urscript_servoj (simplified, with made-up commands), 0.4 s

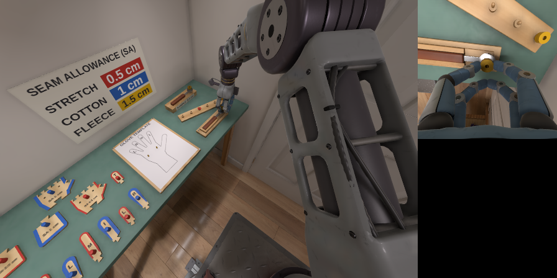R joints -47 56 71 0 54 39, 768 507 54, 0 -1 -100, 99 14 0, 18, tips 18 -17 146, 18 17 146, -18 5 141, -18 -5 142. Torso joints 392. Camera 276 234 573, 46 35 -82, 60 -80 0
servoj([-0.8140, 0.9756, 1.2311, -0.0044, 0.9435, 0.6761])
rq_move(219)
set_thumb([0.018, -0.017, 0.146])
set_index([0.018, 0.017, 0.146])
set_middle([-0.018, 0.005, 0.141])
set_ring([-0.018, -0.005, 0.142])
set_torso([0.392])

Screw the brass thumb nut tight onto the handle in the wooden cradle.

servoj([-0.8319, 0.9577, 1.2694, -0.0030, 0.9175, 1.5229])
rq_move(251)
set_thumb([0.018, 0.015, 0.128])
set_index([0.018, -0.027, 0.117])
set_middle([-0.018, -0.026, 0.120])
set_ring([-0.018, 0.026, 0.121])
